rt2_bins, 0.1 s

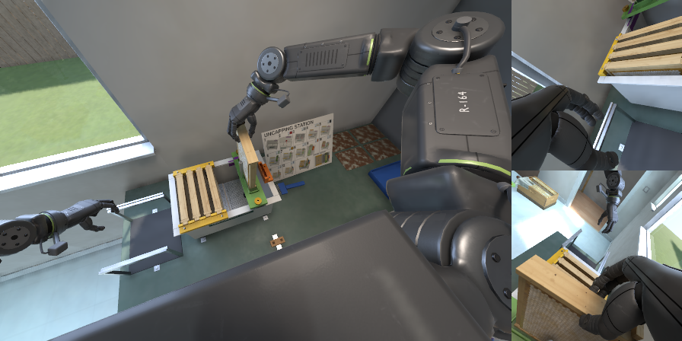R 481 -111 482, -9 0 -100, 0 100 0, 24, tips 13 21 104, 19 58 105, 5 58 105, -8 36 47, -18 35 43. L 424 360 335, 0 0 -100, -82 58 0, 42, tips 13 -12 104, 20 -67 106, 5 -67 105, -8 -33 56, -18 -33 50. Base. Head -19 57. Camera 121 -22 865, 51 -18 -84, -33 -94 0

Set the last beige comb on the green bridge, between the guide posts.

0 128 128 128 128 128 130 225 128 128 128 128 128 128 128 128 128 128 128 128 128 128 128 128 128 128 128 128 128 121 128 128 128 128 128 128 128 128 128 128 128 128 128 128 128 128 128 128 128 128
